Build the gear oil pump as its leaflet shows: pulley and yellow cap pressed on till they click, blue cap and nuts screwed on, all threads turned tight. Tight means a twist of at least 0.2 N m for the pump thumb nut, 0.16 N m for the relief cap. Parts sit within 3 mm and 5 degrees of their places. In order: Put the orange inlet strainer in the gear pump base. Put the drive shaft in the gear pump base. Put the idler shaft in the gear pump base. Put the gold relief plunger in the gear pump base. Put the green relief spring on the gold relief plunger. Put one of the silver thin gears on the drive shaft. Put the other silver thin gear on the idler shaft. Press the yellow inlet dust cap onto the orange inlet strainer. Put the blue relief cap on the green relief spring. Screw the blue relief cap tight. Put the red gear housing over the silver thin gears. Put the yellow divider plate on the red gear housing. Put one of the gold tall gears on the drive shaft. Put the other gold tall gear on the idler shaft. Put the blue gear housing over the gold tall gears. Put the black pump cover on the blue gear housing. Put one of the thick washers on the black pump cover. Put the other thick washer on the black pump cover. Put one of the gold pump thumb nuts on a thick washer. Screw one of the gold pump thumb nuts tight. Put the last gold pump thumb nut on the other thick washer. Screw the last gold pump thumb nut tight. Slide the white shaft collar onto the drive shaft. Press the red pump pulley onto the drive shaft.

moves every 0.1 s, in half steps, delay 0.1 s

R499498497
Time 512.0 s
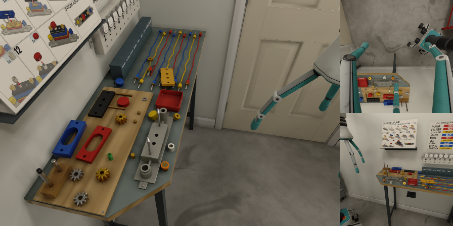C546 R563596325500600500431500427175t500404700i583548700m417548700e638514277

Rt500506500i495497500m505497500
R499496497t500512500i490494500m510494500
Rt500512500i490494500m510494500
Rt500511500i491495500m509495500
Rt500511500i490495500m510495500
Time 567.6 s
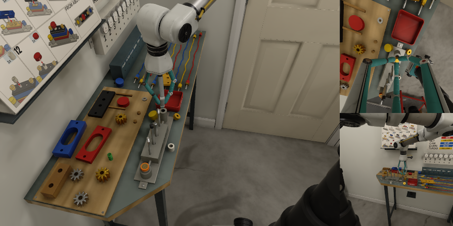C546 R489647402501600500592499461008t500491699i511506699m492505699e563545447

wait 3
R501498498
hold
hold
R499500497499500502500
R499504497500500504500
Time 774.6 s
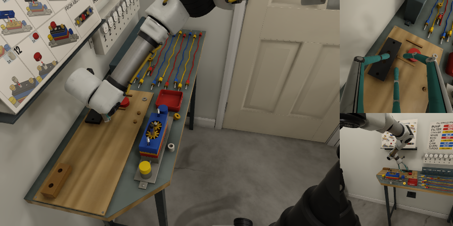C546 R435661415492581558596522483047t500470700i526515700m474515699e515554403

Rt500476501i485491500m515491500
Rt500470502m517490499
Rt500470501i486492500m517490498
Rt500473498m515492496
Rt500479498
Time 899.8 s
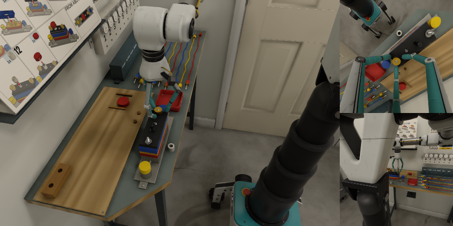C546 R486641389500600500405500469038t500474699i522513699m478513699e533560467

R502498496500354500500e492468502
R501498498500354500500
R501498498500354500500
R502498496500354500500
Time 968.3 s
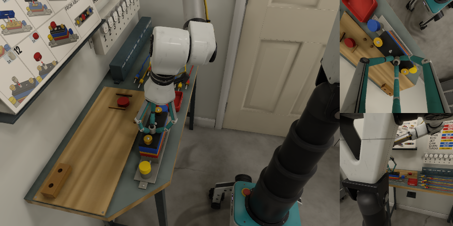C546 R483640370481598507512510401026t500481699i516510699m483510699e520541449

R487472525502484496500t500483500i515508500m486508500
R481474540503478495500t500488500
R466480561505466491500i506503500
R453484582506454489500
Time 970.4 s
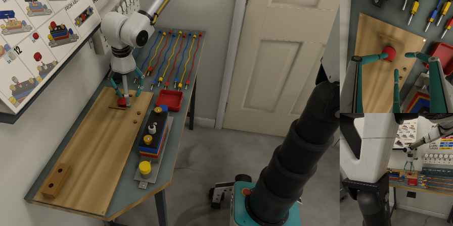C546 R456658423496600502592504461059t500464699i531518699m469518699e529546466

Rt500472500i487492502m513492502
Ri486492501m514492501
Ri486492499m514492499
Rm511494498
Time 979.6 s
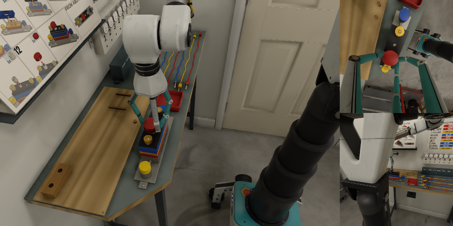C546 R487637367505600499592495461027t500455701i506504700m494505700e520535447

Rt500471499i510506500m490506500
Rt500470498i513508499m487508499
Rt500470498m488508499
Rt500486498i505504500m495504500
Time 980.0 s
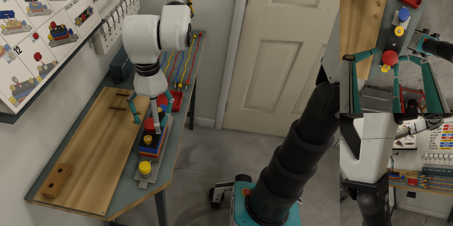C546 R487637367505600498592495461063t500426699i517511700m483511699e519535448

Rt500502500i498498500m502498501
Rt500508501i495497500m504497501
Rt500510501i496497500m504497500
hold
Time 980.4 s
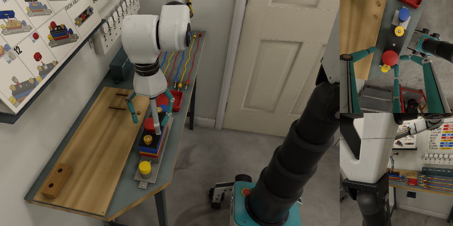C546 R487637367505600498592494461058t500429699i515509700m485509700e519535448

Ri499499500
Rt500501500
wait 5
R506498497t500505500i522512500m479512500
R510496494t500511500e500492500
R512482495t500511500
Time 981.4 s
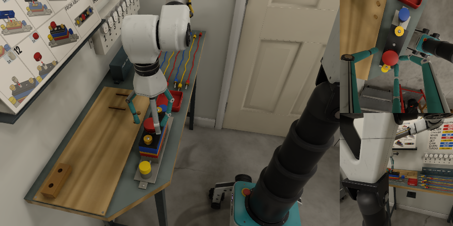C546 R487637367505600498592494461058t500434700i517510700m483510700e520535448

R509462496t500511500
R509432496502500501500t500512500
R510408494t500512500
R513388493503500504500t500504499i494497499m506496499e511432513
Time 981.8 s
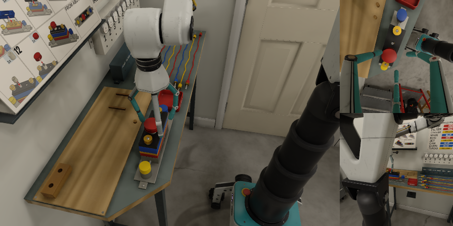C546 R488632367505600499592495461075t500449700i535520700m465520699e520531448

R517382493t500516497i476487494m523486494e512430511
R522392494502500505500t500502500i501501500m499501500e513436509
R523412492t500504501i503502501m497502501e513446509
R524452493502500505500t500496501i515508503m486509503e509466505
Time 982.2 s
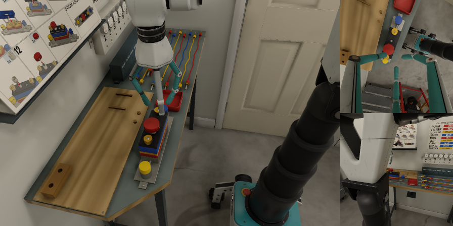C546 R491611366502600499592498461052t500461699i525515698m475515698e522517450

R523482492e504488505
R517500493
Ri501501500
Rm499500500
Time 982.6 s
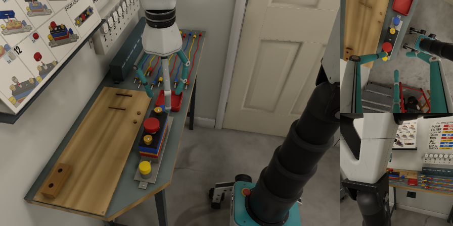C546 R494607366500600500592500461067t500460699i535520699m466520699e523515451

hold
hold
hold
hold
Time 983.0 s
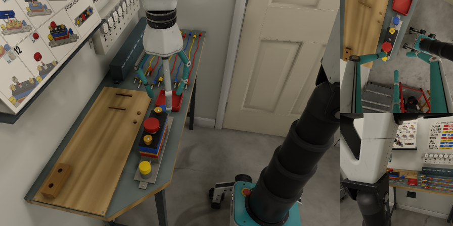C546 R494607366500600500592500461068t500459699i535520699m465520699e523516451

hold
hold
hold
hold
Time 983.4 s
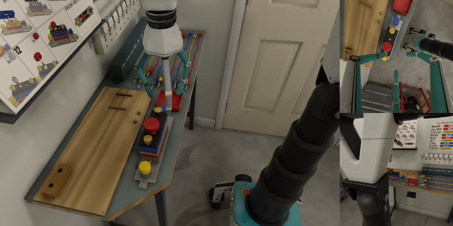C546 R494607366500600500592500461068t500459699i535520699m465520699e523516451

done
